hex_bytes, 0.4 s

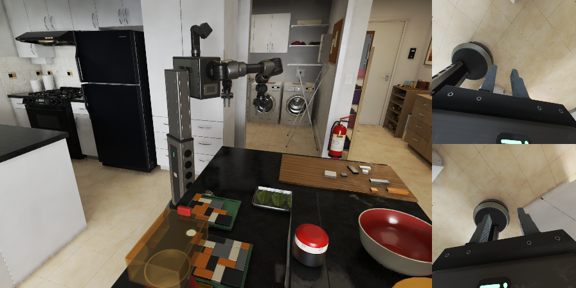R 358 483 1912, 0 100 0, 75 0 -66, 56. L 101 484 2245, 0 100 0, 99 0 16, 30. Base. Camera 1496, 0 36 93, 100 0 0

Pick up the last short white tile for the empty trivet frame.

8018088018008008007DA7F8803802800800800BA9D9276753B
